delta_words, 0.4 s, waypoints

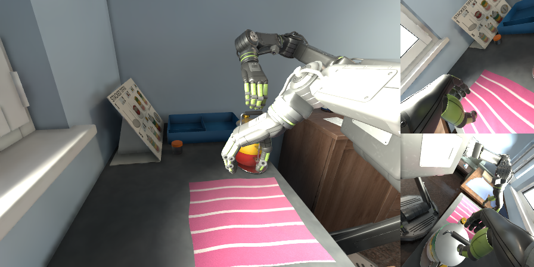R 193 189 671, 0 100 0, 13 0 -99, 42, tips 16 18 125, 21 75 125, 4 75 125, -13 75 121, -28 77 109. L 109 264 400, 0 100 -1, 96 -1 -27, 42, tips 15 -18 124, 21 -75 125, 4 -75 125, -13 -75 121, -28 -77 109. Base. Camera 420, 0 41 91, 100 1 0

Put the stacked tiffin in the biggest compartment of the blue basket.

R right 1 down 26 away 2 cw 1 close 11t499506500i500495500m500496501r500495500l500496500 L right 0 open 1t500501500i500500500m500500500l500500500 B500500500
